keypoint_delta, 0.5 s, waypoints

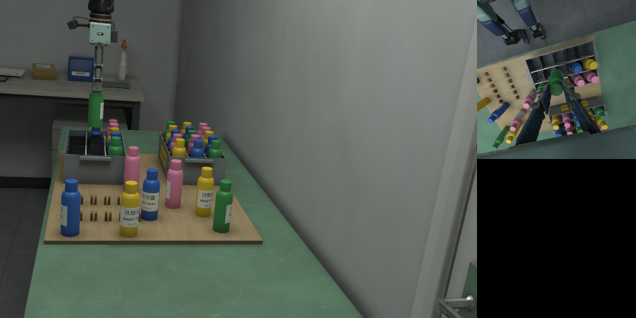R -395 315 1746, 0 100 -1, -24 1 97, 28. Base. Camera 609, 3 28 96, 99 -11 0

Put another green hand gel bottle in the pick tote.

R497528525494500527507499473 B500500500
